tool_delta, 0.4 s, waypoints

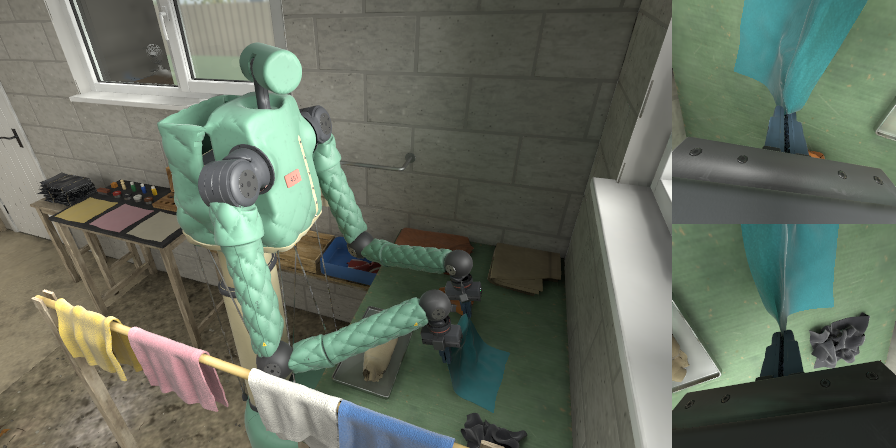R 280 1031 846, 22 97 -10, 89 -25 -39, 3. L 394 1033 1035, 22 97 -9, -89 24 39, 3. Base. Camera 1974, -3 53 85, 100 6 0

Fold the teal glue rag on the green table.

R508517447491500500501 L489497444509500500502 B500500500
